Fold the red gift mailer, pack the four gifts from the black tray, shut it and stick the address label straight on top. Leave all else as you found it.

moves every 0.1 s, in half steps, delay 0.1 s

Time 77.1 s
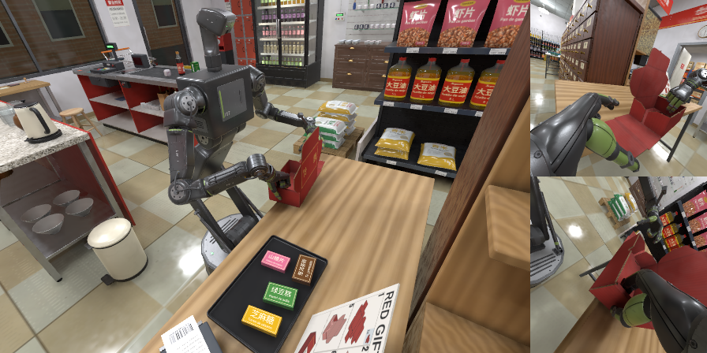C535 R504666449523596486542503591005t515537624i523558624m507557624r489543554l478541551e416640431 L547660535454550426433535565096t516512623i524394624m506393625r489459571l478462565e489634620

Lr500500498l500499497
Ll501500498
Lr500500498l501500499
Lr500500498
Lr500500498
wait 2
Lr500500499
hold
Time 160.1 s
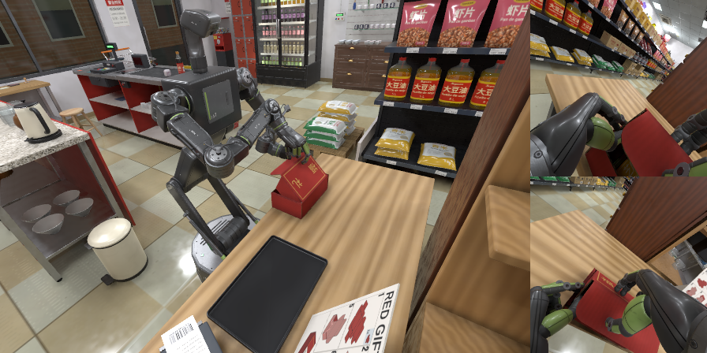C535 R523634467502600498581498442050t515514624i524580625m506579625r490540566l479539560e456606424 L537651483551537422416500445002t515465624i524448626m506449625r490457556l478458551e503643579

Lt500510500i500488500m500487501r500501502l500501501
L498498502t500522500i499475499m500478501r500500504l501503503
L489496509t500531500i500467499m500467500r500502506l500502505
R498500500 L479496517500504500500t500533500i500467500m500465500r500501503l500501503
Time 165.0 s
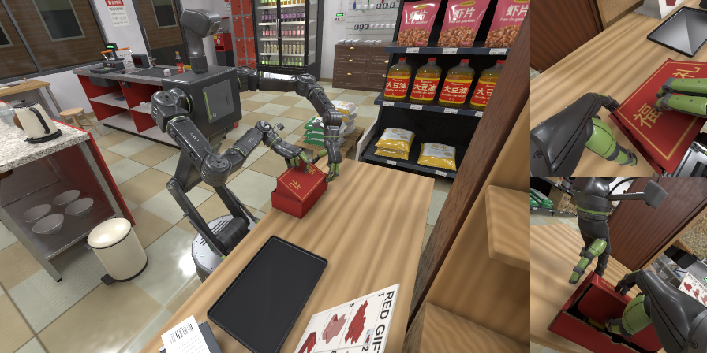C535 R525647466529593479575464445050t515514625i523579625m506580625r490541560l478540555e451614425 L551654474453588504450469581090t515506625i523400625m507401626r490459566l479461559e543587564

Rt501503500l500500499 Li501503501
Rt501503500i500499500r500501500
R498502502502500502500t500502500m500498500r500500501l500500501 Li501504501
R496498501505500507500t500501500i500499500m500499500
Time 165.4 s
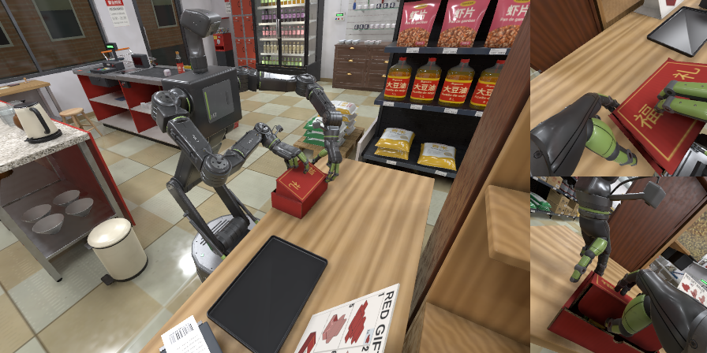C535 R525647466530593478575462445051t515513625i523580625m506580625r490542559l478541553e450615425 L551654475453588504450469581090t515506625i524400626m507401626r490459566l479461559e543587564

R496496501509500511500t500499500i500501500m500501500r500499500l501500500
R492498503510500514500t500498500i500503500m500503500l500500499e503492496
R489504507510500514500t500496500i500506500m500506500l501500500
R487512508510500514500t501489500i500513500m500512500r500500502l500500502
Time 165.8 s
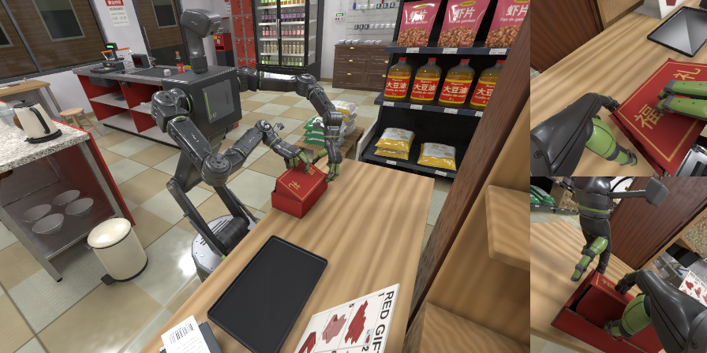C535 R524647466524595483577470443058t514510625i523583625m506584625r490541559l479541554e451614425 L551654474453588504450469581089t515506625i524401626m507401626r490459566l479461559e543587564

R487518508510500516500t501490500i500513500m500512500r500499504l500500503
R489520507510500516500t500494499i500510499m500509499r500499504l500500503 Li500502500
R487522506510500514500r500499504
R487524506l500500502
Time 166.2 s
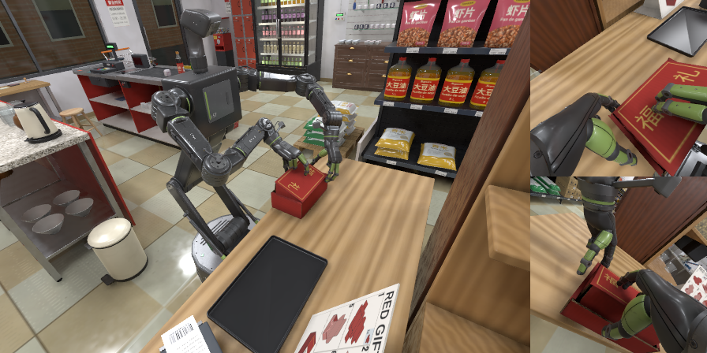C535 R522649468515598489579482442083t515500625i523598625m506599625r490540563l478540556e451615425 L551654475453588504449469581089t515506625i524401626m507401626r490459566l479461559e543587564

R489526505i500499500m500497501
R492526503i500497500m500495501r500500501
R494524501i500496501m500493502l501499502
Ri500496501m500492502
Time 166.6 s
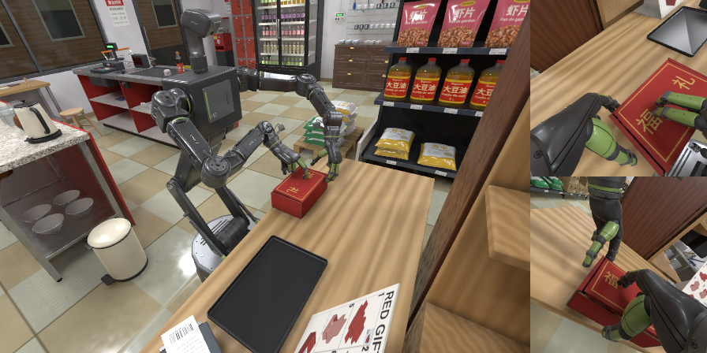C535 R520654469512599491579485441084t515500624i523598624m507601624r490540565l478540558e449617426 L551654475453588504450469581089t515506625i524401625m507401626r490459566l479461559e543587564

Ri500497501m500490502l500499501
Rm499489501
Rm499488501 Li501501501
R491500495t500510501i500492500 L507492505498502498500t500492500i500501500m500508500
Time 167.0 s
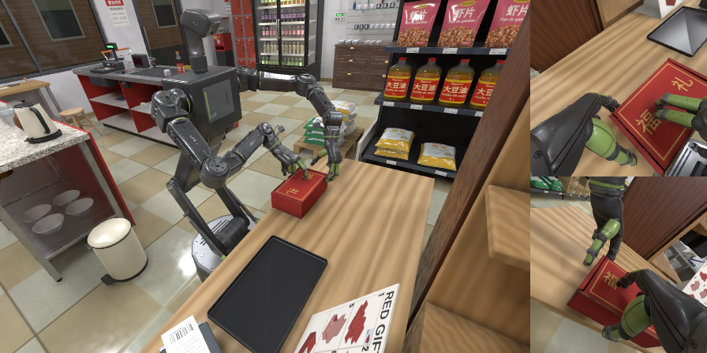C535 R520655469513599491579484441082t515500624i523594625m507600625r490540566l478539560e449617426 L551654475453588504450469581089t515506625i524401625m507401626r490459566l479461559e543587564

R477470477t500514501i500489500m500486501e489478474 L537476523493508493500t500488500i501500500m500511500
R464448453501500504500t500513500i500489500m500487500 L562456545488514486500i500499500m500511500
R456456427t500509500i500489500m500488500 L560440561481518479500t500490500i500498500m500512500
R445482414500500500500t500508500i500489500m500488500 L540430564477522477500t500490500m500512500
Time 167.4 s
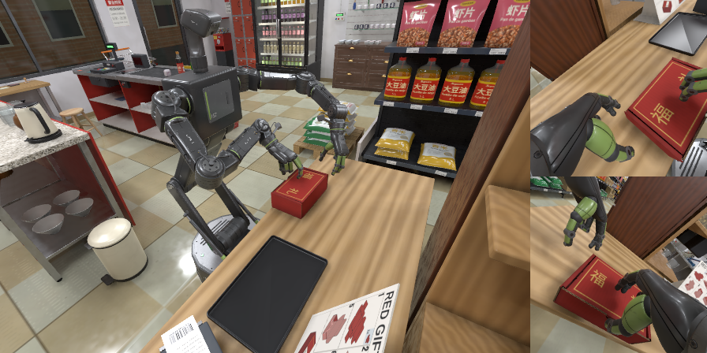C535 R515648462512599491580486441056t515513625i523583626m506585625r490540566l478539560e446614421 L561648481460592501454479586073t515494625i524401626m507412626r490459566l479461559e543585569

R440494409497502495500t500509500i500488500m500488500e408480439 L512420560477524477500t500490500m500512500
R440496409493506493500t500509500i500495500m500489500e406476447 L493424548481522479500t500491500m500513500
R442494407491506491500t500503500i500495500m500495500e401474454 L493454523489512488500t500491500m500506500
R442496409491506491500t500503500m500496500e398474464 L497486504t500491500m500506500
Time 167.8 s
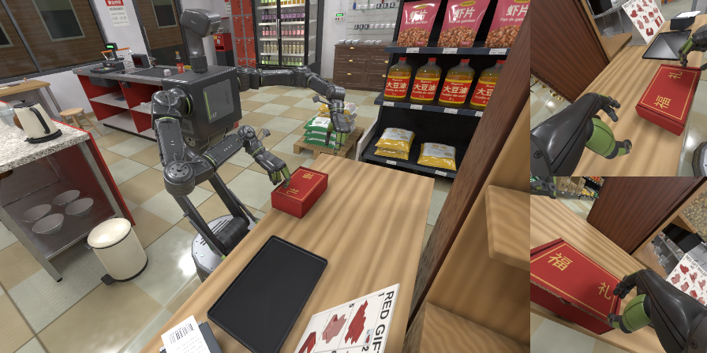C535 R503647442515598488578481440033t515523625i523571626m506571626r490540566l478539560e427609407 L564632493476597492467500594054t515483625i524400626m507428626r490459566l479461559e540582588

R444498407489508490500t501505499i500495499m500497499e397472472 L498500498t500502499i500501500m500502499
R444498409489508490500t500502500i500499500m500498500e396466477 Lt500492498i499508501m500509498r500500499l500500499
R442498411491506491500 Lt500497500i500506500m500502500r500500501l501500500
R442496411491506491500t500499500 Lt500498500i500510499l500500501
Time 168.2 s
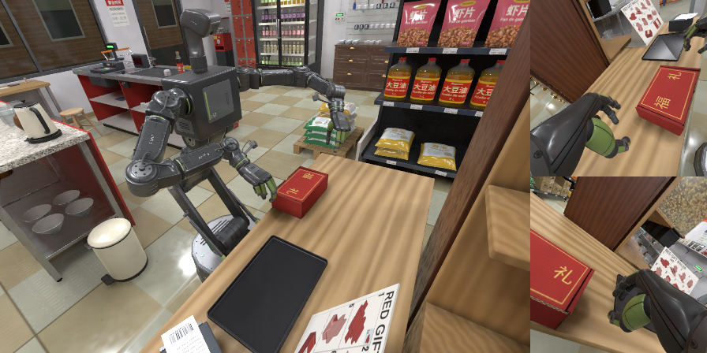C535 R491646421521596479573471438026t515526624i523568625m506568625r490540566l478539560e404602400 L564632493476597492467500594042t515476624i523405626m507435625r490459565l479461559e540581589

R442496411489506490500 Lt500500501i500508499r500500501l500500501
R444496411489508490500 Lt500499500i500510499
R444496411489508490500 Li500512500m500499500
R444498409489506490500 Li500513500
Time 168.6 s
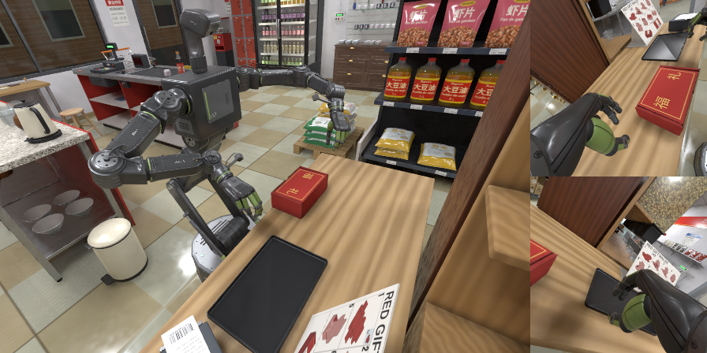C535 R478645400527592471567461437027t515526624i523568626m506568625r490540566l478539560e382593401 L564632493476597492467500594035t515475624i524416625m506433626r490460567l479461560e540582589

R444498411491506489500 Li500512500
R442496411491508489500 Lt500498499i500502500m500502499
R442496411489508490500 Lt501483496i499505499m499509497r500500497l500500498
R444496411489506490500 Lt500500501i500504500m500499500r500500499l500500499
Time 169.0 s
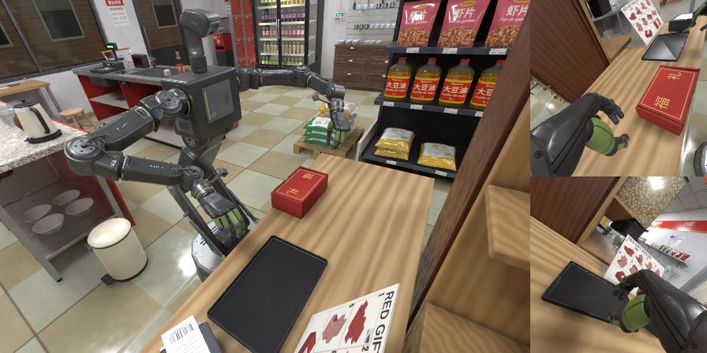C535 R466645380532587463560451437027t515526624i523568626m506568625r490540566l478539560e367584405 L564632493475597492467500594027t515473624i524427625m506434625r490460566l479461560e540582589

R446498412491506491500 Lt501493498i500507499m500503499r500500499l500500499
R444498409491508491500 Lt499509502i501502501m500495502r500500501l500500501
R444496409489508490500 Lm500497501
R444496411489508490500
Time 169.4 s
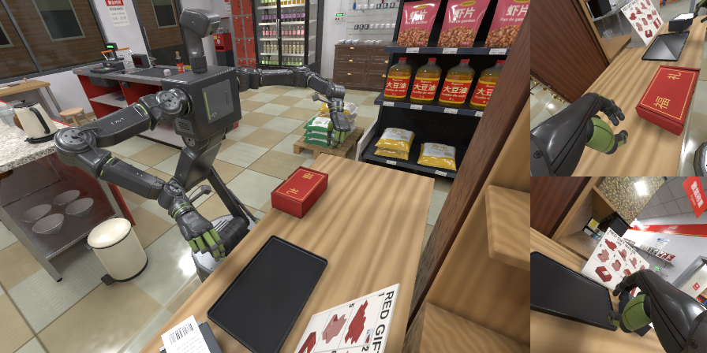C535 R453644359536582455554442438027t515526624i523568626m506568625r490540566l478539560e361577408 L564632493475597492467500594020t515469623i524433625m506435625r490460565l478461559e540582589

R443498413489506490500
R444498411489506488500
R444498411491508489500
R449496420491508491500
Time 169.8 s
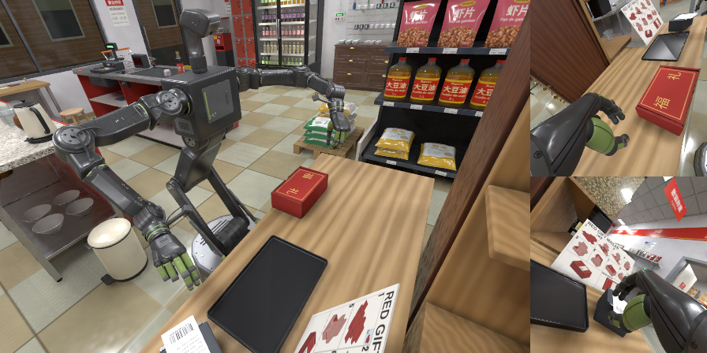C535 R441644338540575447546434441027t515526624i523568626m506568625r490540566l478539560e360576408 L564632493475597492467500594026t515473624i524432626m506433625r490460566l478461560e540582589

R464496442493506493500
R478496467
R491496489
R498496500498500500500
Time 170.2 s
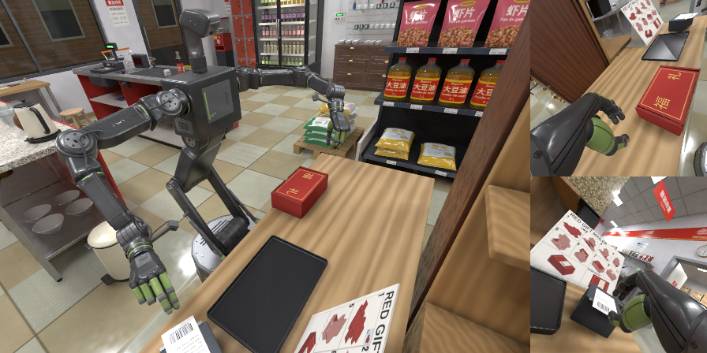C535 R434644327541571443541430442027t515526624i523568626m506568625r490540566l478539560e362579407 L564632493476597492467500594026t515473624i524432626m506432625r490460566l478461560e540582589

hold
hold
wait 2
R501494504 L501498504
hold
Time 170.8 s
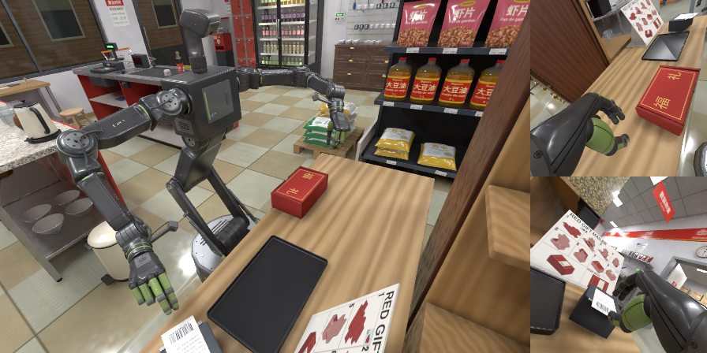C535 R434644327541571443541430442027t515526624i523568626m506568625r490540566l478539560e362579407 L564632493475597492467500594026t515473624i524432626m506432625r490460566l478461560e540582589

hold
hold
R505516491
R513536480
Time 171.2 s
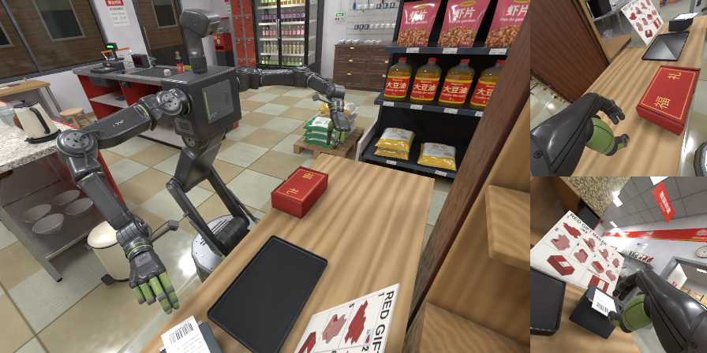C535 R434644327541571443541430442027t515526624i523568626m506568625r490540566l478539560e362579407 L564632493475597492467500594026t515473624i524432626m506432625r490460566l478461560e540582589

R516542474
R516534472500502500500e536536487
R518522474e536528487
R517508476e530522490
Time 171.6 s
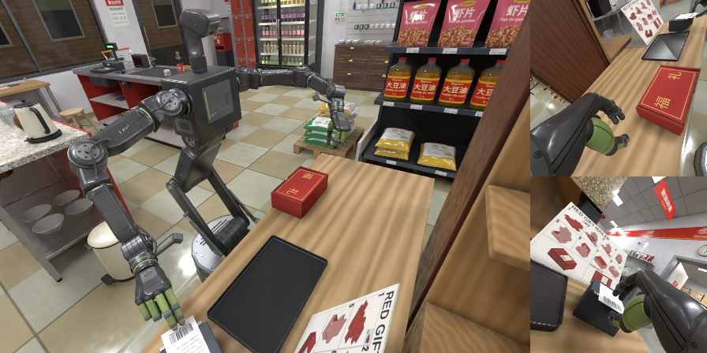C535 R437652321541571443541430442027t515526624i523568626m506568625r490540566l478539560e369587404 L564632493475597492467500594026t515473624i524432626m506432625r490460566l478461560e540581589

R510502487e519514493
hold
hold
hold
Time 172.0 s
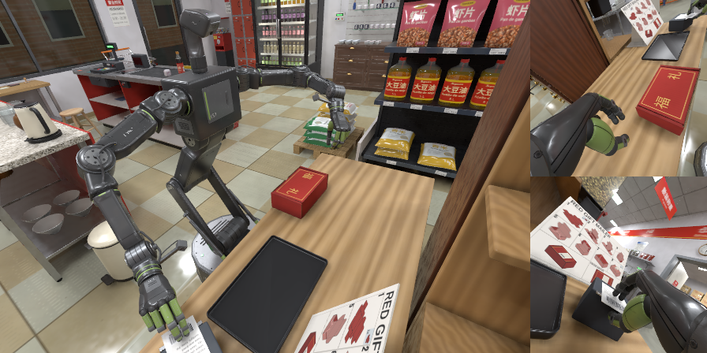C535 R440654317541571443541430442027t515526624i523568626m506568625r490540566l478539560e373590403 L564632493475597492467500594026t515474624i524432626m506432625r490460566l478461560e540582589

Rt500505500i500494500m500495500
hold
Rt500505500i500494500m500494500
Rt500504500i500494500m500494500
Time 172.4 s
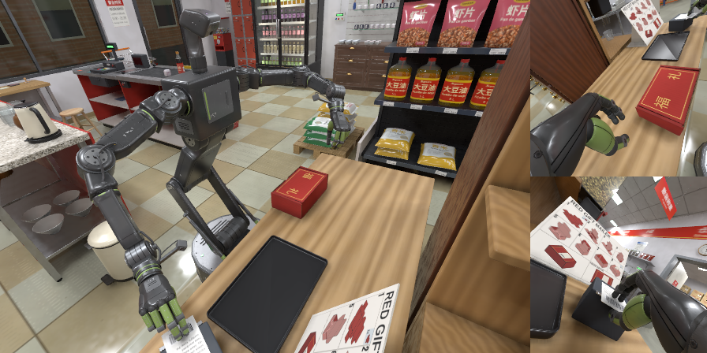C535 R440654317541571443541430442019t515530624i523563626m506564626r490540566l478539560e373590403 L564632493476597492467500594026t515474624i524432626m506432625r490460566l478461560e540582589

Rt500504500i500494500m500494500
Rt500504500i500494500m500494500
Rt500504500i500493499m500499499
R500498502t500505500i500498499
